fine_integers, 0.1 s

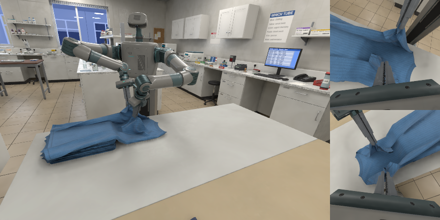R 450 45 153, 41 29 -87, 12 -96 -26, 6. L 595 148 134, -35 -33 -88, -88 43 19, 3. Base. Camera 1466 484 555, -91 -15 -38, -18 98 4
44997,4506,15307,-27863,-876,-6201,580,59475,14785,13392,14568,-22085,1180,343,0,0,0

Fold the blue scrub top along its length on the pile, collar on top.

44999,4502,15306,-27854,-878,-6193,731,62771,16692,16301,14984,-22389,860,596,-14,19,6
